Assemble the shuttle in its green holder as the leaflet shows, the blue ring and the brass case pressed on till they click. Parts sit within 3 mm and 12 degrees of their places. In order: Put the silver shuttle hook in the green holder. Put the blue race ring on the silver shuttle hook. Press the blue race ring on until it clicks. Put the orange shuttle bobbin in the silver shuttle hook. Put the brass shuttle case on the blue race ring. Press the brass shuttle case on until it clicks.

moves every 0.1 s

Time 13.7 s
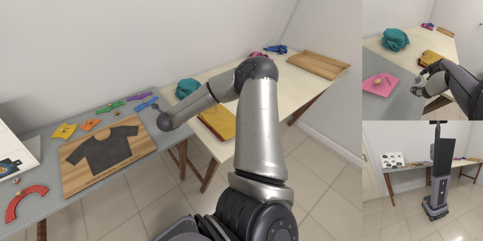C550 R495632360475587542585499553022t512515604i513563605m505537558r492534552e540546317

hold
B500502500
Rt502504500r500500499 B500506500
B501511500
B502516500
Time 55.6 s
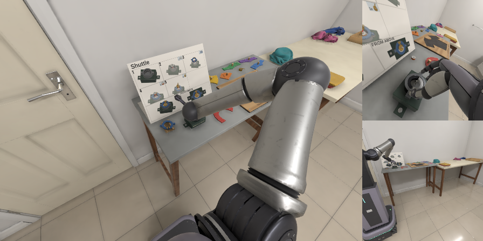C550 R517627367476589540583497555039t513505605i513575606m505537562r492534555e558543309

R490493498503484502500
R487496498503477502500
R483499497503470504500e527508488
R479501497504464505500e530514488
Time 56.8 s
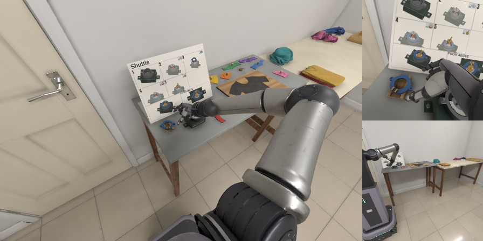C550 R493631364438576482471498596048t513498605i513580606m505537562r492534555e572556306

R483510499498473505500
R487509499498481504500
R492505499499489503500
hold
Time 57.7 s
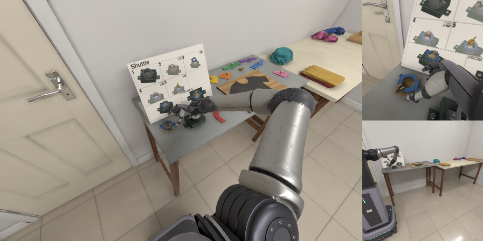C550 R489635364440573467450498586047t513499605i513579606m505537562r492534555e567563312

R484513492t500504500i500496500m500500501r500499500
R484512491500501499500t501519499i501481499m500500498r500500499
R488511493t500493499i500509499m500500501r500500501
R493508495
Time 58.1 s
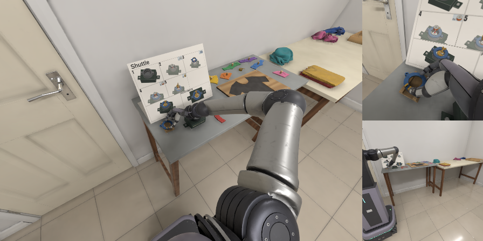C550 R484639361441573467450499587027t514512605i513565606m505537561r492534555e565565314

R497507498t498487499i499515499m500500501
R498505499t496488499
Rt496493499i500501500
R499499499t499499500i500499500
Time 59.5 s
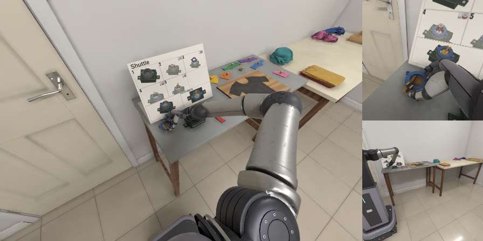C550 R482640360441573467449498586037t512505605i512572605m505537562r492534556e565567314

Rt501506500m500500497r500500497
R500497499
R501492499500502500500t500506500i500494500m500500497
R503486499500508500500m500500497r500500498
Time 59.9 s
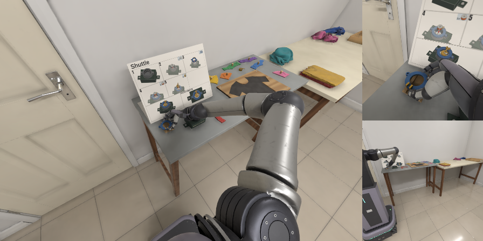C550 R482639360440573467450498587035t513506605i513571605m505537559r492534553e565566314

R507482500500516500500r500500498
R512481500500526501500m500500498r500500498
R516482500500535501500
R518485499499541501500
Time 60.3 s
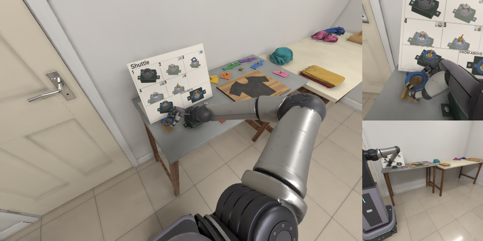C550 R486633361432572490482498598035t512506605i513571605m505537557r492534551e573564308

R519487499499544501500m500500499r500501499
R519490499499545501500
R519491500500545500500
R518492500501545500500
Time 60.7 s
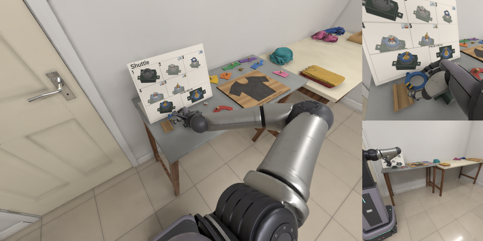C550 R494629362436572527537499593035t512506605i513571605m505537556r492535550e577567305

R517493501501546500500e467484523
R516494501501546501500e459484526
R515496501501546500500e454485526
R515496502501546500500
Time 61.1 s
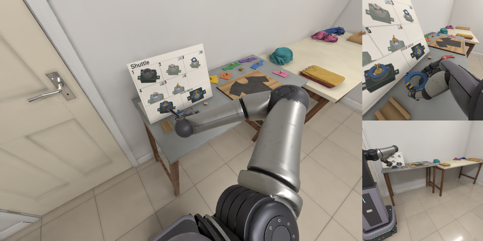C550 R501627364460571558582499558035t512506605i513571605m505537556r492535550e565561313

R514497502501546500500
R513497503501546500500
R513498503501546500500
R513499503501546500500e456498511
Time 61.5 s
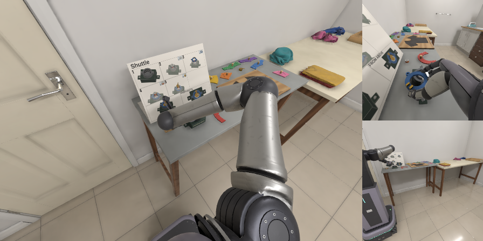C550 R508626366498570571600499504035t512506605i513571605m505537556r492535550e549560320

R514500503500546500500e453492507
R513500504500543500500e452489504
R512500504501540500500e456491501
R510501504501534500500e463496500
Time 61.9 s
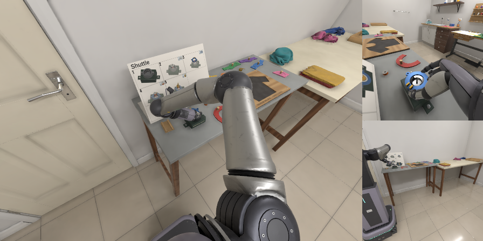C550 R515627367535570563588499452035t512506605i513571605m505537556r492535550e532557322

R508502503501527500500e471501500
R506502502500518500500e481503500
hold
hold
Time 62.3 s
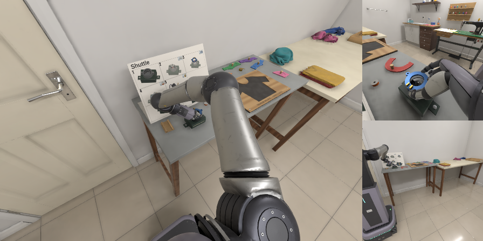C550 R517628368547570554576499435035t512506605i513571605m505537556r492535550e524558321

hold
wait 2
R498500497503500498500
R497502496505501496500e487501499
R497504496504501496500e486500498
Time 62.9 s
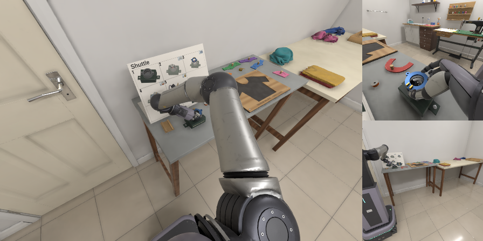C550 R517628368549567556576499435035t512506605i513571605m505537556r492535550e523558321

R498505498e487501499
R499505499
R500505499
hold
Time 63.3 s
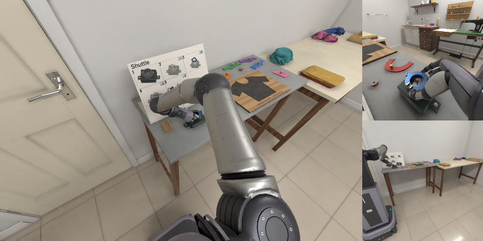C550 R516631367551565556575498434035t512506605i513571605m505537556r492535550e519558321

hold
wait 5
R500498498
hold
hold
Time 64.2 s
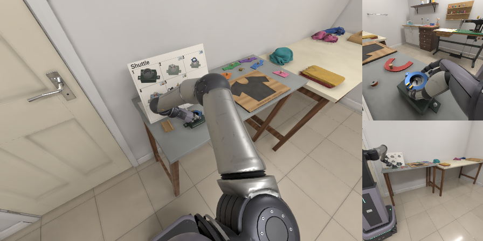C550 R516631367550565556575498434035t512506605i513571605m505537556r492535550e519558321

hold
Rt501505500i500496500
Rt500502500i500499500
Rt500499500i500501500
Rt500498500i500502500
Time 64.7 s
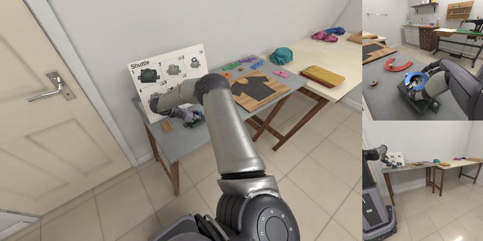C550 R516631367550565556575498434037t512505605i512572605m505537556r492535550e519558321

Rt500497500i500503500
Rt500497500i500503500
Ri500503500m500500501r500500501
Rm500500503r500499503
Rm500500505r500499504
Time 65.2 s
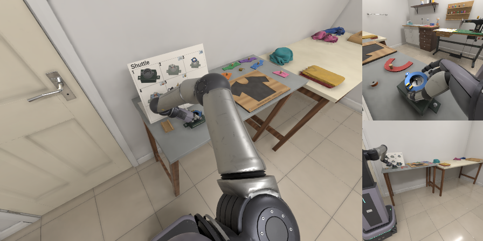C550 R516631367550565556575498434042t512502605i512576605m505537558r492534552e519558321

R500496499500498499500m500500505r500499504
R500493499501495499500
R501491498502490498500m500500502
R502492498503485498500r500500501
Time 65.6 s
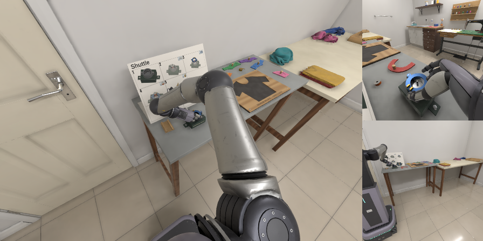C550 R517629367547564561581498441042t512502604i512576605m505537562r492534555e520556321

R503494497504479498500
R504497498504476498500
R504500497504478498500
R503502498503482499500
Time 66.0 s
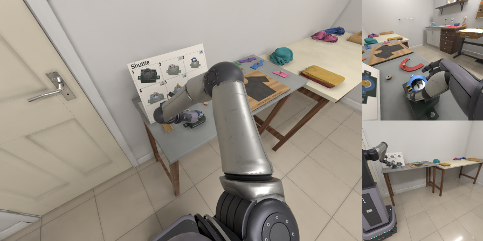C550 R517628367529559575594498465042t512502604i512576605m505537562r492534555e524550319

R501502498502489499500
R500501499
hold
hold
hold
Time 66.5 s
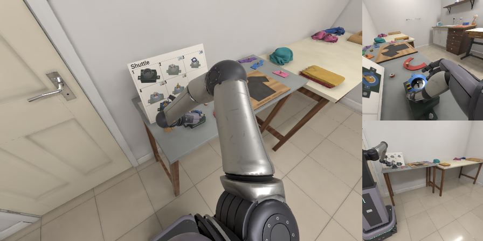C550 R518629367524558577596498471042t512502604i512576605m505537562r492534555e525549319

Rt500504500i500496500
Rt500511500i500489500
Rt500511500
Rt501510500i501490500m500500499r500500499
Rt500499500i500498500m500500501r499500500
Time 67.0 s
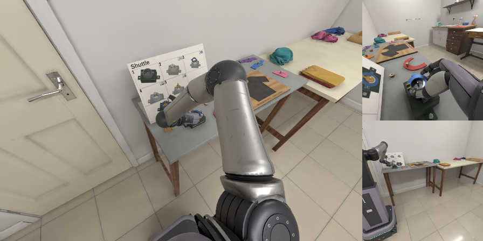C550 R518629367524558577596498471026t513512605i513565605m505537562r492534555e525549319

Rt500502500i500495500m500500501r499500500
Ri500501500m500500501r500500501
R500500499500500501500t500502500
R500502500
R500506501
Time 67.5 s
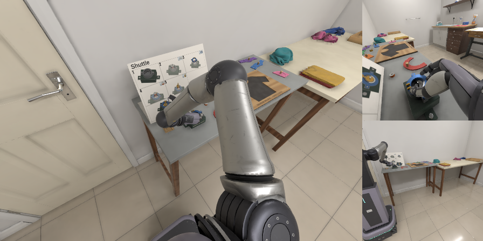C550 R518629367524559577596499471025t513513605i513564606m505536563r492534556e525549319

R500511502
R500515503
R501518504t495500500
R501518505t493500500i498500500
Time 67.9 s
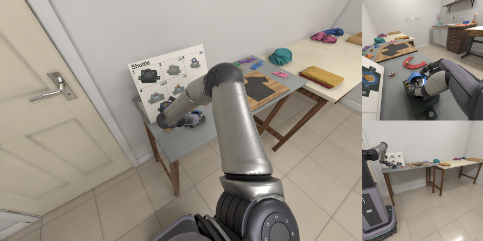C550 R517631369524557578596499471024t519514604i515565606m505536563r492534556e525551321

Rt491500500i498500500
R502515506t488500500
Rt487499500
R503515506497501501500t485499500i496500500
Rt484499499
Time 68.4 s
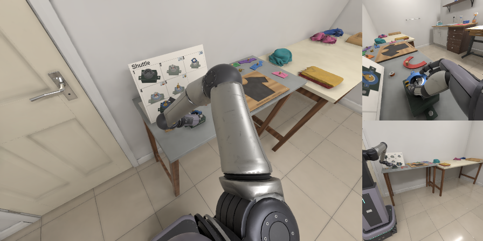C550 R517631369524556579596499471024t520514604i516565605m505536563r492534556e524552322

R503513506497500501500t482496499i495502500
R504503505498497500500t481495499i494503500
R508492506498492500500t480495498i494503499
R515489513497485500500t480495498i494504499
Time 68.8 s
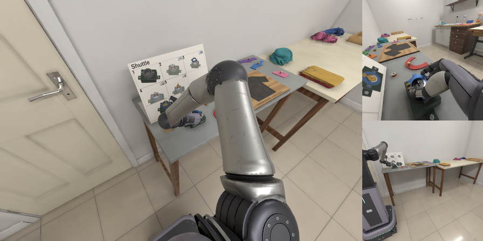C550 R519629369519557580597499477028t511511604i511567605m505536563r492534556e526549319

R521490521495478500500i497503500
R529494528493470499500i501500500
R534498535492465499500t497503499
R539504540491462498500t502508500i502499500
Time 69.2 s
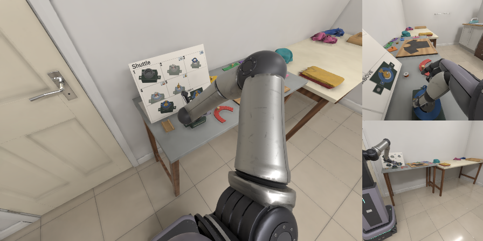C550 R526626379488564576599501516047t495493601i512568605m505536563r492534556e542542316

R543509544492462496500t507517502
R546513543493465494500t513528503
R548517540495469494500t514536504
R527518525496474496500t510509500
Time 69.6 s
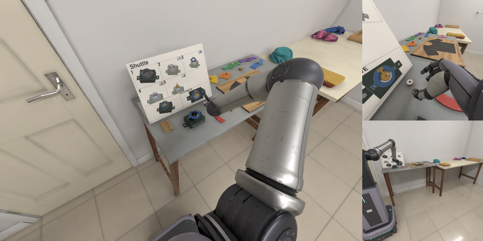C550 R538631392461571559583500555024t508516603i513568605m505536563r492534556e556544310

R513516513498482496500t506498501
R505511506
Rt501496501
R501501501500499500500
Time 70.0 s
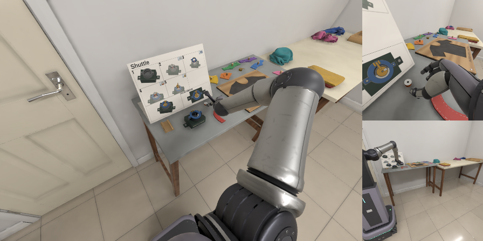C550 R541635394457573553577498564028t512512604i513568605m505536563r492534556e561549311

hold
hold
R493500506t500505500i500496500
R488502513i500495500
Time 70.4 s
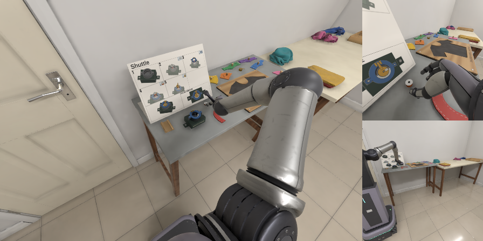C550 R540635396457573553576498565026t512513604i513566605m505536563r492534556e561549311

R486509515t500505500i500495500
R488516512t500504500i500495500
R493517507t500504500i500495500
R497513503t500504499i500495499m500500499r500500499
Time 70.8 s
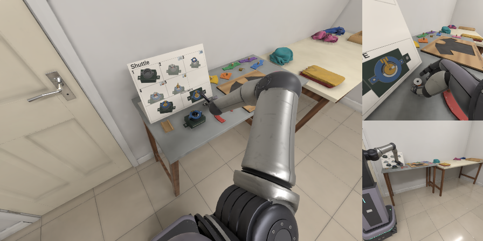C550 R536641400457573553576498565018t513518604i513560605m505536563r492534556e556554315

R499507500t501518495i502482495m500500498r500500498
Rt500505499i500495499m500500499r500500499
Rt502515496i502486496m500500498r500500498
R500499499t500494502i499507502m500500501r500500501
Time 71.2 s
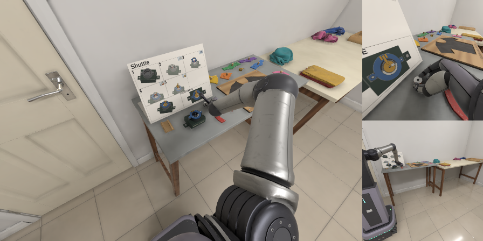C550 R536642400457573553576498565007t513525603i513553604m505536561r492534554e556555316

Rt500492502i499509502
Rt500491502i499509502
Rt500496500i500503500
Rt500508500i500494500
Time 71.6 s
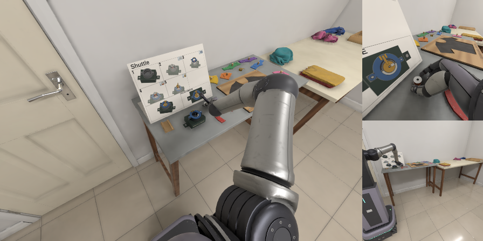C550 R536642400457573553576498565019t513518605i513561606m505536562r492534555e556555316

Rt500508500
Ri500494500
Rt500506500i501493500
Rt500506500i501493500
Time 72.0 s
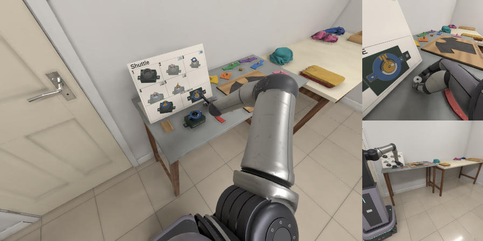C550 R536642400457573553576498565008t513525605i513554606m505536562r492534555e556555316

Rt500503499i500496499
Rt500506498i500494498m500500498r500500498
Rm500500497
R499498500r500500497
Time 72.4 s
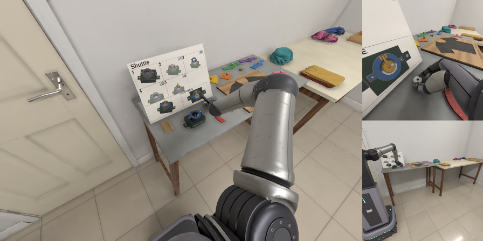C550 R536642400457573553576498565007t513526605i513553606m505537560r492534554e556555316

R499494499i501495498m500500497
R498488496
R494480489m500500498r500501498
R489475480500499500500
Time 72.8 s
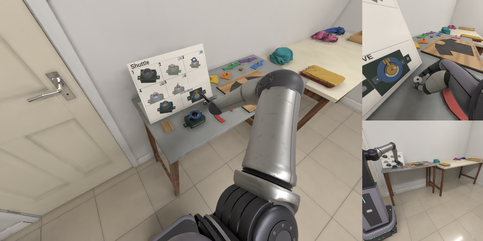C550 R535637398457573553576498565007t513526605i513553605m505537558r492534551e556552315

R482473468
R477474459500498500500
R473477453500497500500
R473481451
